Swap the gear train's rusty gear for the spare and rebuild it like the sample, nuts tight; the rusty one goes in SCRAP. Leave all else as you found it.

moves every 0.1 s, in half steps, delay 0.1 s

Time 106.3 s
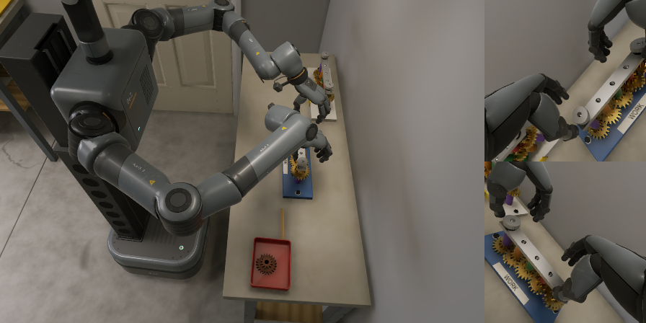C556 R550715399500600498597500523056t517511624i527583625m506583625r484583621e469663327 L556716442500600500406500534055t517489623i527417625m506417624r484417621e481677525

R501500466
R505502464
R514500483
R520500506t499502500
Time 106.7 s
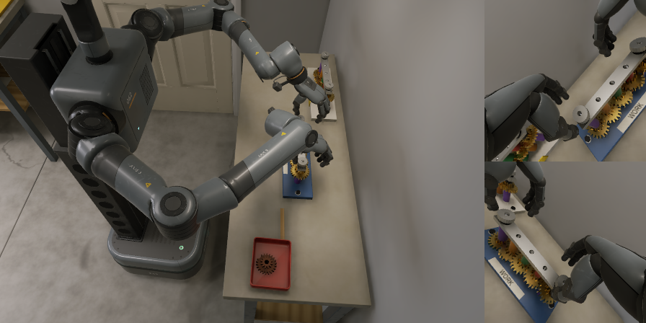C556 R551715394500600499597500523058t518508624i527583625m506583625r484583621e467664325 L556716442500600500406500534055t517489623i527417625m506417624r484417621e481677525

R520500522500500500500t499505500 L502500500
R522500524t499509500
R528500519t500513501
R540500506t499516500
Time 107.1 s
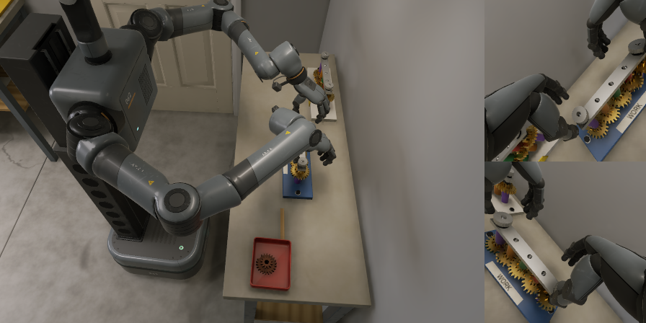C556 R554715398499600499597501523066t518500623i527583625m506583625r484583621e470664329 L556716441500600500406500534055t517489623i527417625m506417624r484417621e481677524

R549500488t497518500
R539500467t495514499
R510500453t497504500
R481498460t500495500
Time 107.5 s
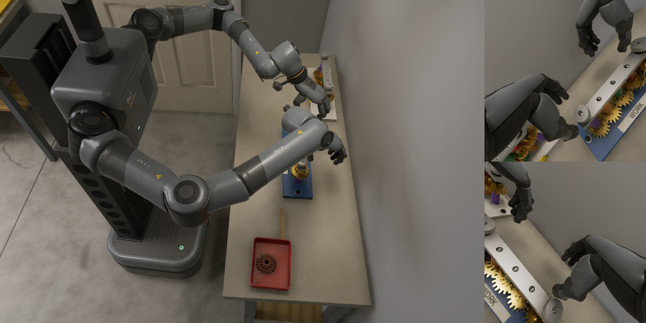C556 R562715395499600499597501523048t516518623i527583625m506583625r484583621e471665330 L556716442500600500406500534055t517489623i527417625m506417624r484417621e481677524

R459498484t500493501e477506470
R459498510t501494500e484504480
R470500525t501494500
R481502534t505494500
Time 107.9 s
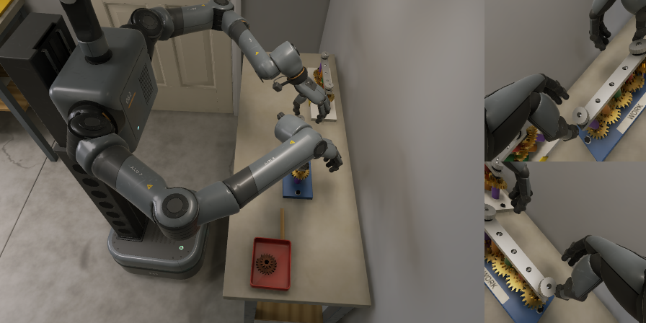C556 R555715391500600498597500523052t511514623i527583625m506583625r484583621e467665325 L556716441500600500406500534055t517489623i527417625m506417624r484417621e482677524

R492500543t509496501 L497500506
R506498545t511501501
R523498536t513507502 L501500508
R540498520t511514501
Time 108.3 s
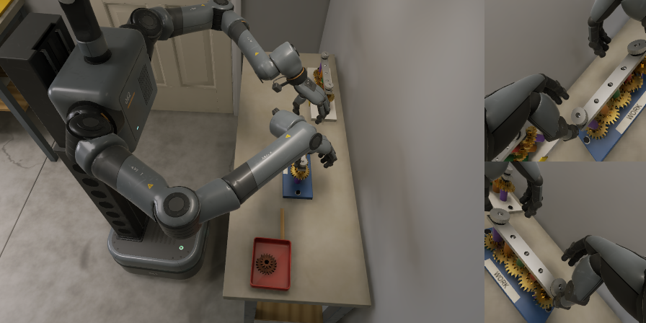C556 R553715396499600498597501523069t514497623i527583625m506583625r484583621e470665329 L555715441500600500406500535055t517489623i527417625m506417624r484417621e481677525

R553500497t505517501
R539502471t500515500 L504504496
R508498453t496504500 L499500492
R480496454t494498500 L495496492
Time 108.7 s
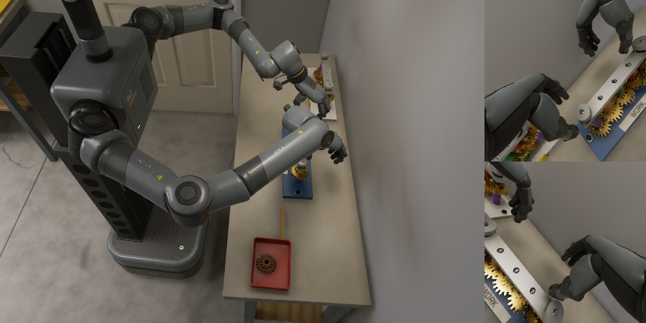C556 R562715395499600499597501523052t523514624i527583625m506583625r484583621e471666330 L557716442499600500406499534055t517489623i527417625m506417624r484417621e481677525

R460498480 L496496496
R459500508t497496500
R467502527t500494500
R471502530t503493500 L499500506
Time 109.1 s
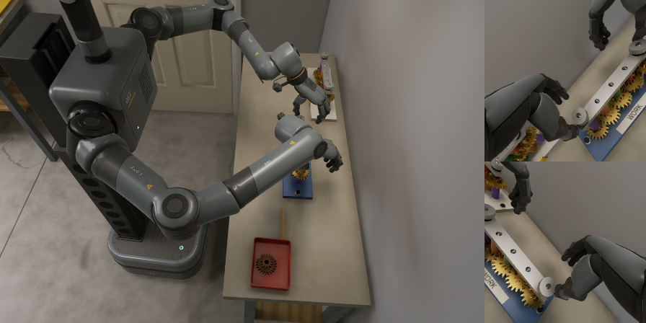C556 R555715391501600498597500523050t512516623i527583625m506583625r484583621e467665325 L556716441500600500406500534055t517489623i527417625m506417624r484417621e482677524

R466500521t508491500
R473496516t511496501
R487498507t508500500 L497498506
Rt501502500
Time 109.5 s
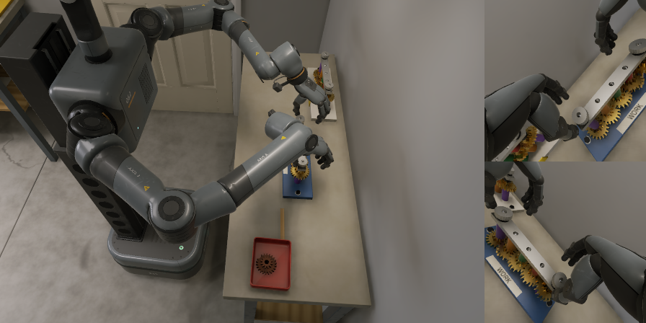C556 R549715394500600499597500523059t518507624i527583625m506583625r484583621e466664324 L556716442500600500406500534055t517489623i527417625m506417624r484417621e481677525

Rt498503500 L502502496
Rt497503500
hold
R498498500
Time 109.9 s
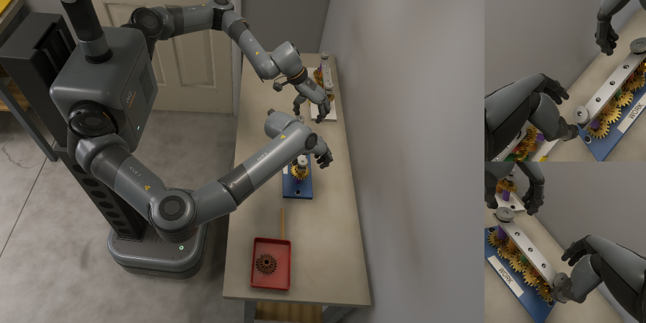C556 R550715394500600499597500523057t517510624i527583625m506583625r484583621e466664324 L556716442500600500406500534055t517489623i527417625m506417624r484417621e481677525

R498498500
hold
hold
hold
hold
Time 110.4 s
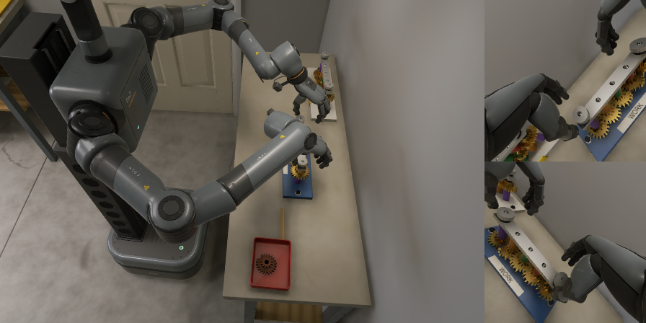C556 R549715394500600499597500523056t517510624i527583625m506583625r484583621e465664324 L556716442500600500406500534055t517489623i527417625m506417624r484417621e481677524

R488500497t500503500i500498500m500497500r500497500 L475500488t500497500i500502500m500503500r500503500
R478500494500496500500t500509500i499492500m500491500r501492500 L454502476500496500500t500491500i499508500m500508500r501508500
R482500494500478500500t500512500i499489500m500488500r501488500 L464502481500472500500t500488500i499512500m500512500r501512500
R492498497500462500500t500511500i499488500m500488500r501488500 L485500491500452500500t500489500i499512500m500512500r501512500
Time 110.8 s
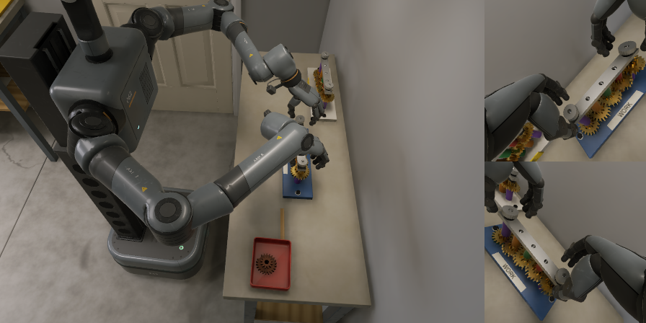C556 R546715393500600498595500530042t517517624i526576625m506575625r485576621e463664321 L550716438500600500403500526042t517482623i526424625m506424625r485424622e481678524

R502500498500472500500t500510500i499487500m500487500r501488500 L498500496500464500500t500490500i499513500m500512500r501513499
Rt500509500i499487500m500489500r501488500 Lt500491500i499512500m500512500r501512499
Rt500510500i499493500m500494500r500495500 L502500502t500491500i499507500m500505500r501506500
Rt500504499i500496499m500499499r501494500 Lt500503500i500502499m500502500r500504500
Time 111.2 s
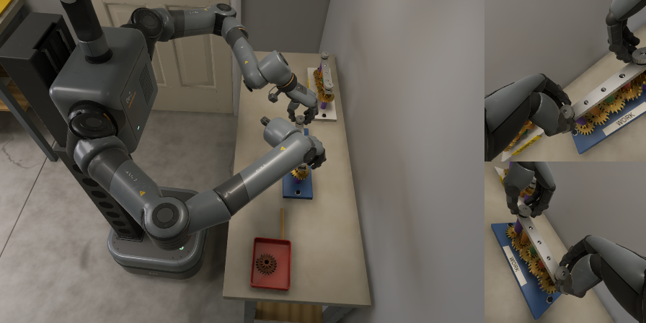C556 R547715393500600498591500541023t517524624i525565626m506563626r486562621e463666321 L550716438500600500401500510023t516475624i525435626m506436625r486438621e483680521

Rt502517495i499490496m500496497r500496500 L500500502t501489497i499509497m500503498r500505500
Rt503527490i499483494m500492496 Lt502477492i499516494m500507496
Rt504531488i498481493m500491496 Lt504467488i498520493m500509496
Rt504532488i498480493m500489497r500499500 Lr500501500
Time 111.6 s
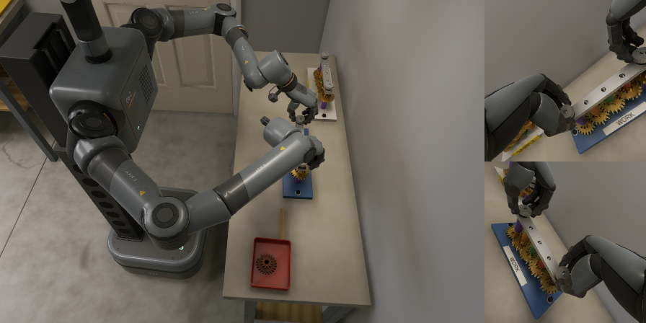C556 R546715393500600498591501541021t516527623i525565625m506563624r486559621e462666321 L549716438500600500401500510021t516474623i525436625m506437624r486442621e483680521

Rm500489496r500498500 Li498521492m500509497r500501500
hold
R500498502i498479492
hold
R500498502500504500500 L502498502500504500500
R500500502500530502500 L500498502500520500500
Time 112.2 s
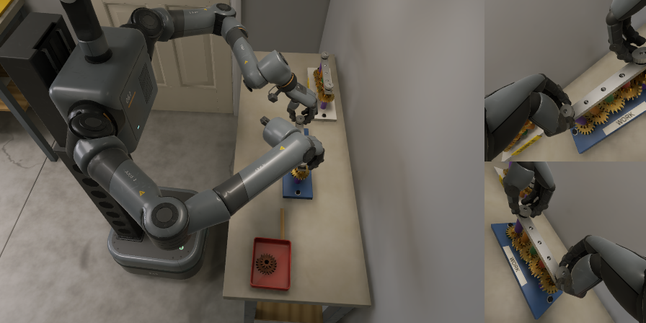C556 R546715393500600499591500541020t516527623i525564625m506563625r487557621e462665320 L549716438500600500401500511021t516473623i525436625m506437624r487443621e483680521

R500500502500556502500 L500498502500540500500
R500500502500562500500t505525492i499484495m500491497 L502498502500550500500
R500498502498556498500t508525491m500490496 L502498504500550498500e488482521
R500498500498552498500t510528490i499482494m500489496 L500498502500550498500
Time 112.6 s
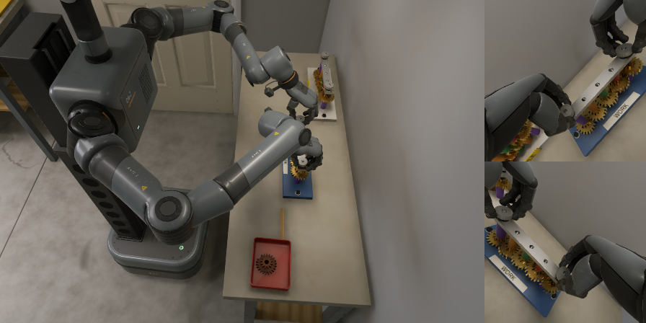C556 R546715393500600499600500504020t512527623i525564625m506564625r487557621e466662324 L549716438500600500408500538020t518473623i525436625m506437624r487443621e480677526

R500500500500550500500t510531488i498481493m500488495 L500498502500552500500
R500500500500550500500 L502498502498552500500
R500500500500548500500t509532488m500487495 L502498502498548500500
R500500500500492500500t510531488 L498500500500492500500t501469488i498522492
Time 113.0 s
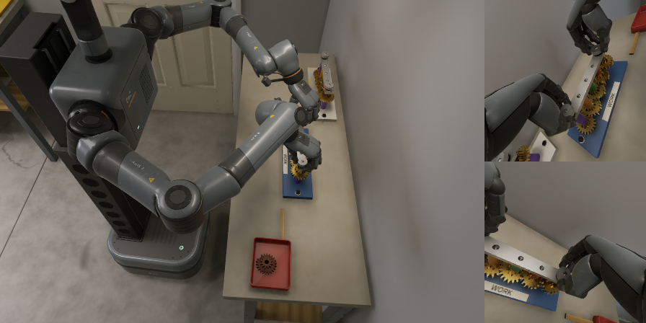C556 R546715393500600499595499468020t514527623i525563625m506565625r487557621e471661330 L549716438500600500428500570020t519473623i525435625m506437624r487443621e479675528

hold
hold
hold
hold
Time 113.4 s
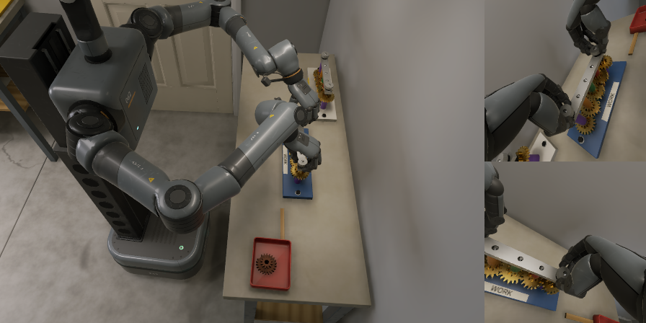C556 R546715393500600499597500475020t516527623i525563625m506564625r487557621e469661328 L549716438500600500423500563020t516473623i525436625m506436625r487443621e479675528

R500498500t506524492i499485495m500490496 L502498502
Rt502508499i500495499m500497499 L502496502502504500500
R500496500t500499500i500501500m500501500r500501500 L502496502500520500500
Rt500499500i500501500r500502500 L502496502500540500500
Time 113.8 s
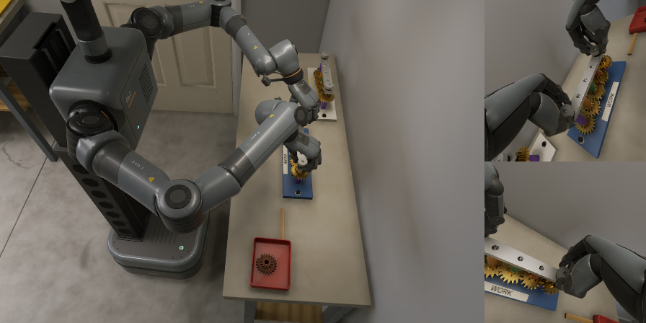C556 R546715393500600499597500476022t516526624i525564625m506565626r487557621e469661328 L549716438500600500425500566020t517473623i525435625m506436625r487443621e479675528

R498496500t500499500i500502500m500502500r500503500 L502496502500550500500
R498496500t500499500i500502500m500502500r500503500 L502496502500552500500t501470489m500510496
R500496500t500496499i501506499m500506499r499507500 L502496500500552498500
R500492502t500491499i501511499m500510499r499511500 L500496500500552498500
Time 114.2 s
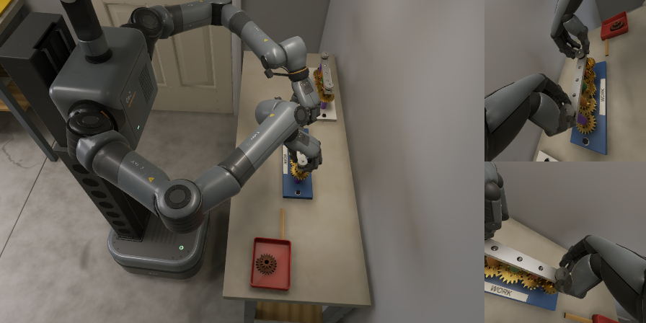C556 R546714393500600499597500475027t516524624i525567626m506567626r486560621e469661328 L550716438500600500452499588020t518473623i525434626m506437624r487443621e481674526

R498478502t501487500i501514499m500514499r499516500 L498496500500552500500
R498464502t501485501i501516500m500516500r498520500 L498498500500550500500t501471489i498525491m500508497
R492464497500496500500t500487501i501514500m500514500r499516500 L494496497500538500500
R484472495500494500500t500492500r499514500 L492496499500526502500
